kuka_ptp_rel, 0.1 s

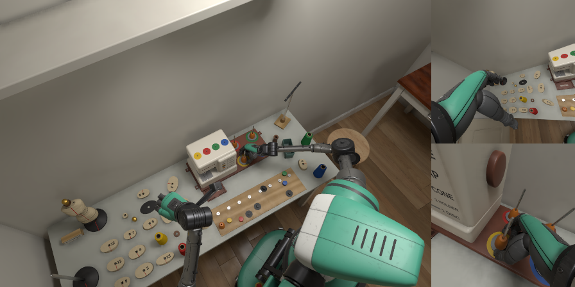R joints 41 63 -65 89 43 -27 69, 540 -305 46, 12 39 -91, 95 -31 -1, 28, tips 15 17 124, 15 77 125, 6 43 71, -10 40 63, -22 40 56. L joints 110 43 -50 94 75 -115 42, 463 206 617, 0 0 -100, -100 0 0, 96, tips 15 12 123, 21 -106 124, 4 -106 125, -13 -107 122, -28 -104 102. Torso joints 297. Base. Camera 195 312 1507, 32 -36 -88, -79 -62 -4

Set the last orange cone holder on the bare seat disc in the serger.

R: GRIP(28.1)
